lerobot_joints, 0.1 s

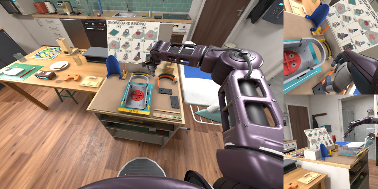R joints 100 24 -105 79 77 -61 40, 615 -61 191, -8 -16 -98, 94 31 -12, 16, tips 13 19 90, 14 60 92, 5 36 62, -8 35 54, -18 32 49. Torso joints 718. Base. Head 0 50. Camera 128 -2 574, 64 0 -77, 0 -100 0
{"j1.pos": 100.3, "j2.pos": 24.0, "j3.pos": -105.1, "j4.pos": 78.8, "j5.pos": 76.7, "j6.pos": -61.3, "j7.pos": 40.0, "grip.pos": 20, "thumb_x.pos": 13.5, "thumb_y.pos": 19.1, "thumb_z.pos": 90.3, "index_x.pos": 14.0, "index_y.pos": 59.8, "index_z.pos": 91.7, "middle_x.pos": 5.1, "middle_y.pos": 36.2, "middle_z.pos": 61.8, "ring_x.pos": -8.1, "ring_y.pos": 34.6, "ring_z.pos": 53.5, "little_x.pos": -18.1, "little_y.pos": 32.0, "little_z.pos": 48.7, "t1.pos": 718.1, "forward.pos": 0.0, "left.pos": 0.0, "turn_left.pos": 0.0, "pan.pos": 0.3, "tilt.pos": 50.3}

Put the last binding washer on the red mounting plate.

{"j1.pos": 98.6, "j2.pos": 16.6, "j3.pos": -105.3, "j4.pos": 70.2, "j5.pos": 79.6, "j6.pos": -62.9, "j7.pos": 46.8, "grip.pos": 21, "thumb_x.pos": 13.6, "thumb_y.pos": 18.7, "thumb_z.pos": 90.0, "index_x.pos": 13.6, "index_y.pos": 60.2, "index_z.pos": 91.8, "middle_x.pos": 5.2, "middle_y.pos": 36.3, "middle_z.pos": 61.8, "ring_x.pos": -8.1, "ring_y.pos": 34.6, "ring_z.pos": 54.9, "little_x.pos": -18.1, "little_y.pos": 33.0, "little_z.pos": 49.7, "t1.pos": 717.5, "forward.pos": 0.0, "left.pos": 0.0, "turn_left.pos": 0.0, "pan.pos": 0.2, "tilt.pos": 50.3}
